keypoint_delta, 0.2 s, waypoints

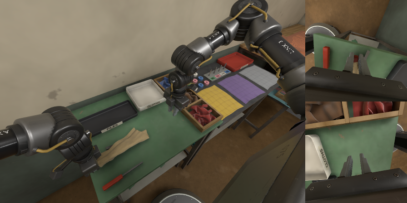R 123 528 421, 0 100 0, 63 0 -78, 22. L -207 582 177, 0 100 0, -58 0 82, 14. Base. Camera 615, 3 74 67, 100 -5 0

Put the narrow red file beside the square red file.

R500500500 L516500478505501493498500506 B500500500
